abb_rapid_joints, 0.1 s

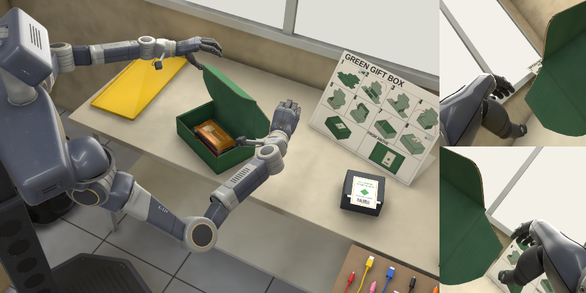R joints 41 59 -58 61 116 -30 -68, 732 -194 196, 63 43 -65, 53 37 76, 68, tips 15 5 124, 21 88 125, 4 88 125, -13 89 121, -28 89 109. L joints 46 73 -86 60 -12 21 83, 733 193 196, 63 -44 -64, -52 37 -77, 67, tips 15 -6 125, 21 -88 125, 4 -88 125, -12 -89 122, -27 -88 109. Torso joints 512. Base. Camera -157 -1022 1263, 43 56 -71, 80 -60 2
T_ROB_R: MoveAbsJ [41.4,58.7,-58.0,61.0,115.6,-29.7,-67.5], vmax, fine, tool0;
T_ROB_R: g_MoveTo 67.5;
T_ROB_R: Set_thumb [15.2,5.3,124.1];
T_ROB_R: Set_index [21.0,87.8,125.2];
T_ROB_R: Set_middle [3.8,87.8,125.4];
T_ROB_R: Set_ring [-12.7,88.5,121.4];
T_ROB_R: Set_little [-27.7,89.5,109.1];
T_ROB_L: MoveAbsJ [46.1,72.9,-85.8,59.9,-11.5,21.4,83.2], vmax, fine, tool0;
T_ROB_L: g_MoveTo 67.4;
T_ROB_L: Set_thumb [14.7,-5.7,124.5];
T_ROB_L: Set_index [20.8,-88.0,125.5];
T_ROB_L: Set_middle [3.9,-88.3,125.4];
T_ROB_L: Set_ring [-12.1,-89.3,121.6];
T_ROB_L: Set_little [-27.0,-88.2,109.4];
Set_torso [512.4];
Set_base [0.0,0.0,0.0];

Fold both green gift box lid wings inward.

T_ROB_R: MoveAbsJ [41.4,58.7,-58.0,61.0,115.5,-29.6,-67.5], vmax, fine, tool0;
T_ROB_R: Set_index [20.9,88.0,125.2];
T_ROB_R: Set_middle [3.8,88.0,125.4];
T_ROB_R: Set_ring [-12.7,88.3,121.3];
T_ROB_L: MoveAbsJ [45.8,72.8,-85.7,59.7,-11.5,21.5,83.1], vmax, fine, tool0;
T_ROB_L: g_MoveTo 67.5;
T_ROB_L: Set_thumb [14.9,-5.2,124.7];
T_ROB_L: Set_index [20.8,-88.1,124.8];
T_ROB_L: Set_middle [3.9,-88.1,125.4];
T_ROB_L: Set_ring [-12.2,-89.1,121.6];
T_ROB_L: Set_little [-27.2,-90.1,108.5];
Set_base [0.2,0.3,0.0];
